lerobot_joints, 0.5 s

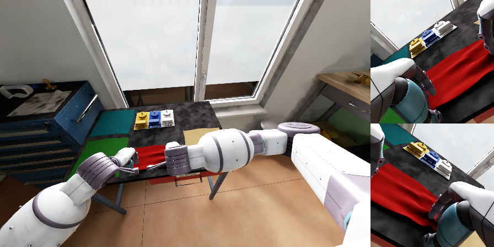R joints 84 37 -91 132 22 -96 93, 524 -8 834, 0 0 -100, 100 -3 0, 37, tips 21 29 153, 30 87 155, 6 87 154. L joints 32 46 -30 137 19 -86 48, 527 191 834, 0 0 -100, -100 4 0, 37, tips 22 -29 153, 30 -86 154, 5 -86 154. Torso joints 464. Base. Head -10 45. Camera 204 -14 1425, 70 -12 -71, -17 -99 0
{"right_j1.pos": 83.7, "right_j2.pos": 36.7, "right_j3.pos": -90.6, "right_j4.pos": 131.7, "right_j5.pos": 21.8, "right_j6.pos": -95.6, "right_j7.pos": 93.4, "right_grip.pos": 31, "right_thumb_x.pos": 21.3, "right_thumb_y.pos": 29.3, "right_thumb_z.pos": 153.2, "right_index_x.pos": 29.9, "right_index_y.pos": 86.8, "right_index_z.pos": 154.7, "right_middle_x.pos": 5.5, "right_middle_y.pos": 86.9, "right_middle_z.pos": 154.2, "left_j1.pos": 32.4, "left_j2.pos": 46.0, "left_j3.pos": -29.7, "left_j4.pos": 136.9, "left_j5.pos": 18.6, "left_j6.pos": -85.6, "left_j7.pos": 47.6, "left_grip.pos": 31, "left_thumb_x.pos": 21.6, "left_thumb_y.pos": -29.1, "left_thumb_z.pos": 153.5, "left_index_x.pos": 29.7, "left_index_y.pos": -86.3, "left_index_z.pos": 154.3, "left_middle_x.pos": 5.5, "left_middle_y.pos": -86.4, "left_middle_z.pos": 154.5, "t1.pos": 464.0, "forward.pos": 0.0, "left.pos": 0.0, "turn_left.pos": 0.0, "pan.pos": -9.9, "tilt.pos": 45.1}

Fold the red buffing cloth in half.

{"right_j1.pos": 84.4, "right_j2.pos": 36.5, "right_j3.pos": -89.0, "right_j4.pos": 133.6, "right_j5.pos": 23.6, "right_j6.pos": -97.9, "right_j7.pos": 93.2, "right_grip.pos": 30, "right_thumb_x.pos": 21.3, "right_thumb_y.pos": 29.7, "right_thumb_z.pos": 153.0, "right_index_x.pos": 29.8, "right_index_y.pos": 86.2, "right_index_z.pos": 154.6, "right_middle_x.pos": 5.5, "right_middle_y.pos": 85.9, "right_middle_z.pos": 154.2, "left_j1.pos": 33.5, "left_j2.pos": 46.3, "left_j3.pos": -28.7, "left_j4.pos": 139.0, "left_j5.pos": 20.3, "left_j6.pos": -88.5, "left_j7.pos": 47.7, "left_grip.pos": 31, "left_thumb_x.pos": 21.6, "left_thumb_y.pos": -29.7, "left_thumb_z.pos": 153.7, "left_index_x.pos": 29.6, "left_index_y.pos": -86.7, "left_index_z.pos": 154.3, "left_middle_x.pos": 5.5, "left_middle_y.pos": -86.3, "left_middle_z.pos": 154.6, "t1.pos": 464.1, "forward.pos": 0.0, "left.pos": 0.1, "turn_left.pos": 0.0, "pan.pos": -9.8, "tilt.pos": 45.0}
